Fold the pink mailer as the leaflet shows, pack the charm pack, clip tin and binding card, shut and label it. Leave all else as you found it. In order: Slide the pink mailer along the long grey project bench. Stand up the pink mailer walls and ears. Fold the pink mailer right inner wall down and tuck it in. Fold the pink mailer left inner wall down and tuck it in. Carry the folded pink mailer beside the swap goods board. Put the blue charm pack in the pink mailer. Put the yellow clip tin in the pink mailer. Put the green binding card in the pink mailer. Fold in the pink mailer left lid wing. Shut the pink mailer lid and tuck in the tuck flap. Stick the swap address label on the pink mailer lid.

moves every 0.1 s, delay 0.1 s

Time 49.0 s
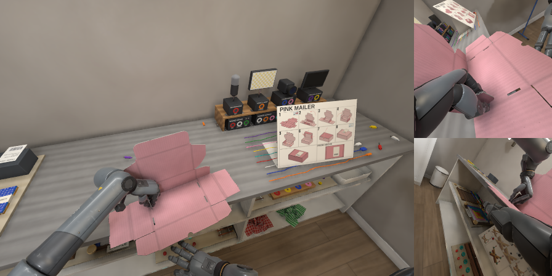C540 R486688296474595515417470547028t558604574i533643596m506653602r478644597e592617240 L445666342493600495416491447000t515467624i523453624m506452624r487452620e406609250

R487490504500501500500e497503507
R489485488e500499490
R489482481500500501500 L498516499
R487478484501500502500r500501499
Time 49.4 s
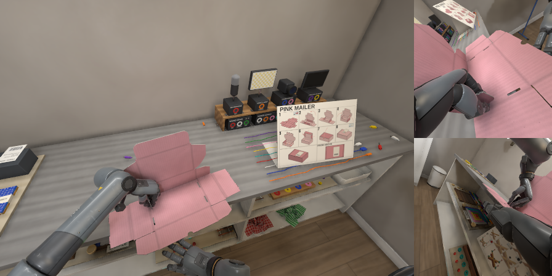C540 R481682293474595515418470548028t558604574i533643596m506653602r478643598e591617239 L445666342493600495416491447000t515467624i523453624m506452624r487452620e406609250

R487476495502500503500
R487474507
R487474518500500499500r500504496
R488475525498500495500
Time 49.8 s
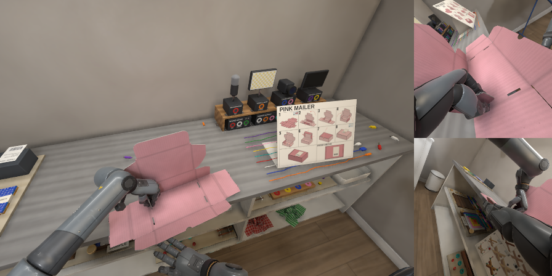C540 R477671294472595516418468548028t558604574i533643596m506653602r479641601e591618241 L445666342493600494416491447000t515467624i523453624m506452624r487452620e406609250

R489477531495500491500
R489481534493500489500m500500499r499508490
R490486534493500488500r499510488
R492492530493500489500r499509488
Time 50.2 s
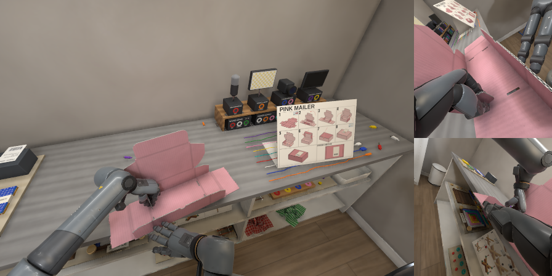C540 R474664303486599508415484550028t558604574i533643596m506652601r478641600e587619262 L445666343493600494416491447000t515467624i524453624m506452624r487452620e406609250

R495496521496500492500r499507491
R499501510498500497500
R502505494502501504500r500502496
R505509481505501509500r500502498
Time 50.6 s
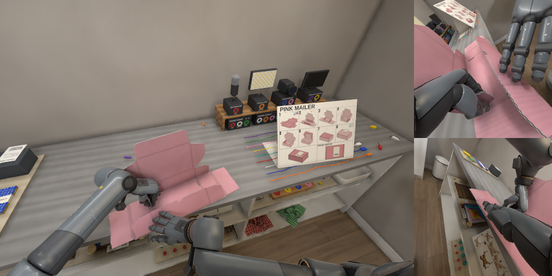C540 R473663306490599506414488550028t558604574i533643596m506653601r478648592e586619266 L445666342493600494416491447000t515467624i524453624m506452624r487452620e406609250

R510516472506500512500r500502498
R515522471506499511500r500500501
R528522480502499504500m500500501
R540517494498499496500r500497504
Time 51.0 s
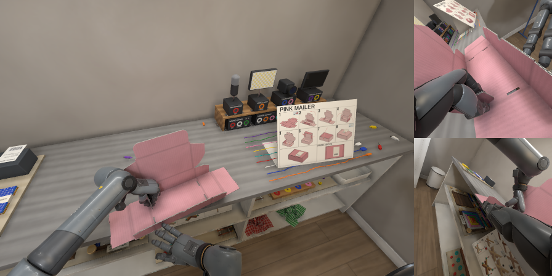C540 R480669296477596514417473548028t558604574i533643596m506653601r478649591e595616247 L445666343493600494416491447000t515466624i524453624m506452624r487452620e406609250

R549508509494499491500r500497504
R553500518493499488500
R555494524493499487500r500497503
R554491526493498488500
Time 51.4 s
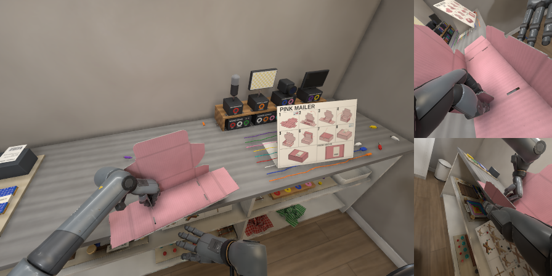C540 R502670300491599506413489548028t558604574i533643596m506653602r478646595e609601257 L445666342493600494416491447000t515467624i524453624m506452624r487452620e406609250

R553490529494494490500
R552490532496491492500
R551491533497489494500
R549492533498488496500
